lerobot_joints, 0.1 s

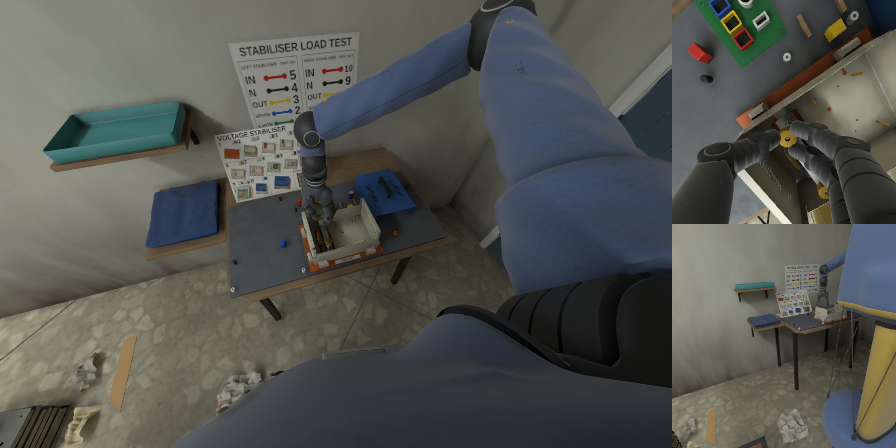R joints 101 30 -121 114 -64 -1 -62, 668 -125 898, 0 0 -100, -62 -79 0, 10, tips 0 -16 176, 15 17 177, -15 17 178. Torso joints 766. Base. Head -17 53. Camera 130 -27 1574, 58 -18 -80, -30 -96 0
{"j1.pos": 101.3, "j2.pos": 30.4, "j3.pos": -120.7, "j4.pos": 113.6, "j5.pos": -63.5, "j6.pos": -0.7, "j7.pos": -61.7, "grip.pos": 7, "thumb_x.pos": 0.0, "thumb_y.pos": -15.8, "thumb_z.pos": 176.0, "index_x.pos": 15.2, "index_y.pos": 16.8, "index_z.pos": 177.4, "middle_x.pos": -15.2, "middle_y.pos": 16.9, "middle_z.pos": 177.8, "t1.pos": 766.2, "forward.pos": 0.0, "left.pos": 0.0, "turn_left.pos": 0.0, "pan.pos": -17.2, "tilt.pos": 52.6}

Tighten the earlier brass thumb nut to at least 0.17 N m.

{"j1.pos": 100.4, "j2.pos": 31.1, "j3.pos": -118.8, "j4.pos": 113.7, "j5.pos": -65.1, "j6.pos": -0.9, "j7.pos": -37.4, "grip.pos": 0, "thumb_x.pos": 0.0, "thumb_y.pos": 3.7, "thumb_z.pos": 166.3, "index_x.pos": 15.2, "index_y.pos": 2.0, "index_z.pos": 171.5, "middle_x.pos": -15.2, "middle_y.pos": 1.2, "middle_z.pos": 172.0, "t1.pos": 762.2, "forward.pos": 0.0, "left.pos": 0.0, "turn_left.pos": 0.0, "pan.pos": -17.2, "tilt.pos": 52.6}
